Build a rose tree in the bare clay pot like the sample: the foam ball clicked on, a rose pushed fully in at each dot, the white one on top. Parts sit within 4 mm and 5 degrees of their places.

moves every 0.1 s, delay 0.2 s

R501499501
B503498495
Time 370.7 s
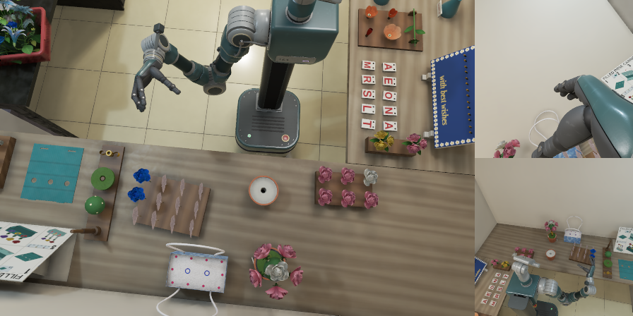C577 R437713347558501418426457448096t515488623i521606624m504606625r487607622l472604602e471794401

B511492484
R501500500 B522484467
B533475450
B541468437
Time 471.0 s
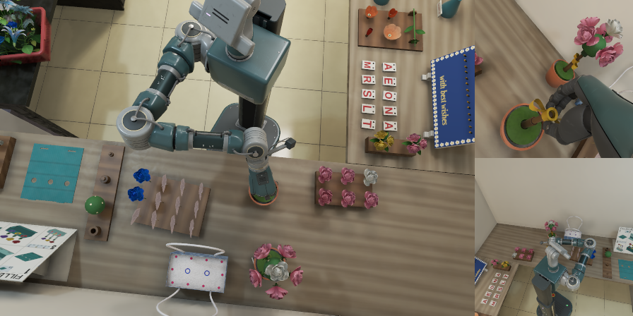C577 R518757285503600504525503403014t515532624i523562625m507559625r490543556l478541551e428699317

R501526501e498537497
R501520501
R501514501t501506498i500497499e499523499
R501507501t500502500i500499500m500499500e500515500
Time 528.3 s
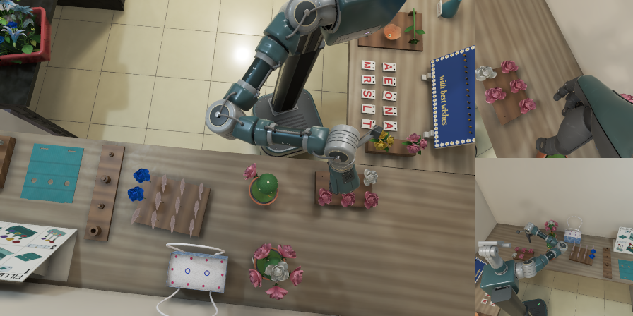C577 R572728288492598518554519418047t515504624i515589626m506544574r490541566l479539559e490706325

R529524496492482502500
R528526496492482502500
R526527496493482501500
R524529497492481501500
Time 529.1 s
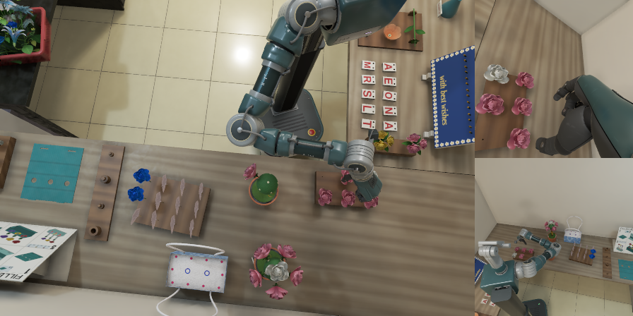C577 R593752283485598489589509456047t515504624i515589626m506544574r490541566l479539559e502716323

R512535500493482498500e499509507
R509535500493482498500
R506534501493483498500
R504529501494485497500
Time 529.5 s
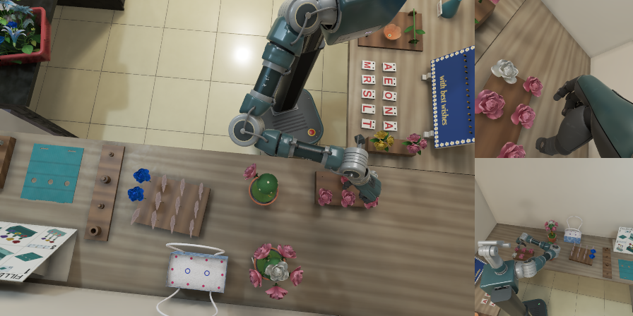C577 R598764281491597477597504476047t515504624i515589626m506544574r490541566l479539559e502720325

R501522501495489498500
R500515501497493499500
R501507502
hold
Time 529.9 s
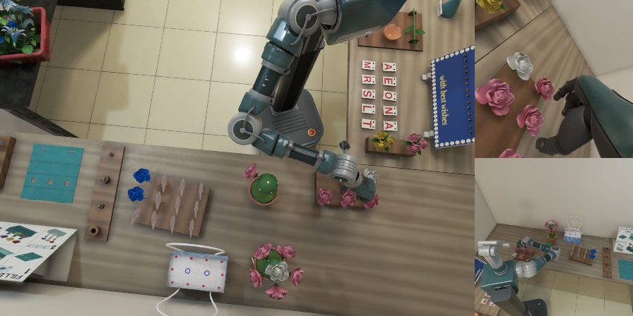C577 R599774281498595469600500493047t515504624i515589626m506544574r490541566l479539559e501723328

hold
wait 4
R500499502
hold
hold
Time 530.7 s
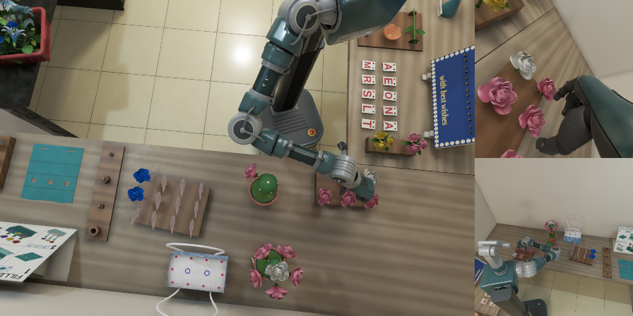C577 R599774281498595469600500493047t515504624i515589626m506544574r490541566l479539559e501723328

hold
R502504508500499500500t500503500i500498500
R502510516t500504500i500497500
R503517525t500508500i500493500m500500497r500500497l500500498
R503521529t500501500i500499500m500499500r500499500l500500501
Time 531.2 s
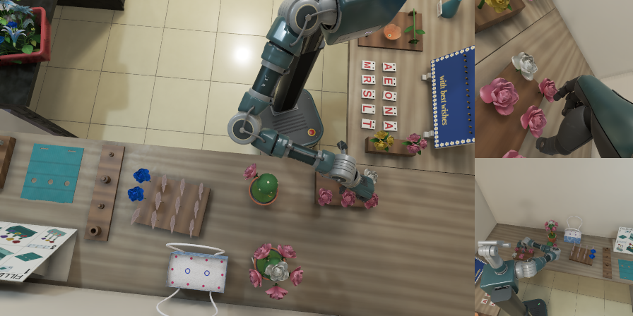C577 R599776284498595470600500494044t515506624i515587626m506544574r490541566l479539559e500724329

R503522530m500500501l500500501
R503521528499499499500m500500502r500500502
R503520522
R502519516
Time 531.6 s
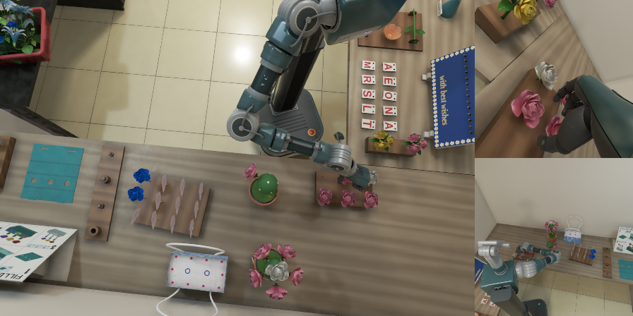C577 R600786296499595469600499495042t515508624i515586626m506544574r490540566l478539560e499730334

R501516509
R500513506
R501507503
hold
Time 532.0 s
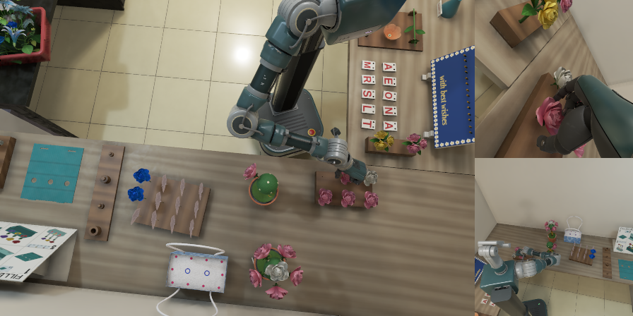C577 R601791299499595469600499495042t515508624i515586626m506544574r490540566l478539560e499733337

R500502502
Rt500503500i500498500
Rt500505500i500496500
Rt500505500i500495500
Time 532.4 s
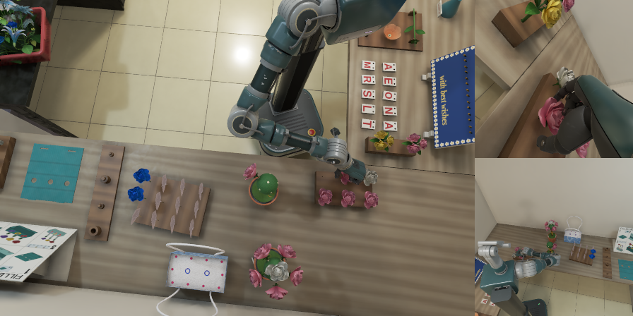C577 R601792299499595469600499495040t515509624i515585626m506544574r490540566l478539560e499734337

Rt500504500i500495500
Rt500503500i500495500
Rt500503500i500495500
Rt500503500i500495500
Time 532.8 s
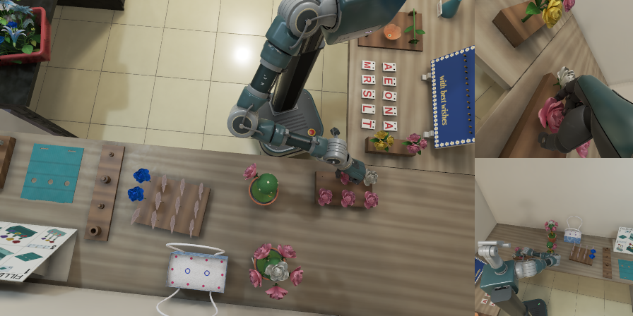C577 R601792299499595469600499495032t515514624i515578626m506544574r490540566l478539560e499734337

Rt500504500i500495500
Rt500504500i500495500
Rt500504500i500495500
Rt500504500i500495500
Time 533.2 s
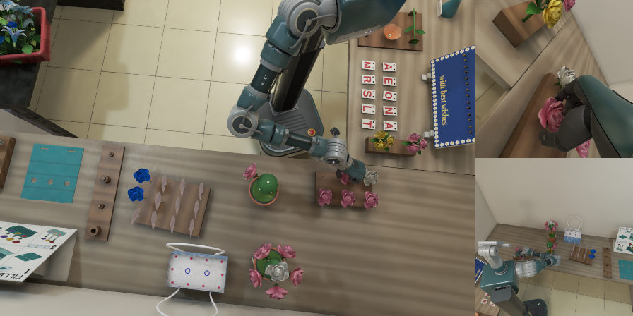C577 R600792299499595469600499495025t515518624i515572626m506544574r490540566l478539560e499734337

Rt500504500i500494500
Rt500501500i500498500
Rt500505499i500494498m500500499r500500498l501500499
R501498501t500506499m500500497r500500497l501500497
R501490501t500506499i500494499
R501480501m500500497r500500497l500500497
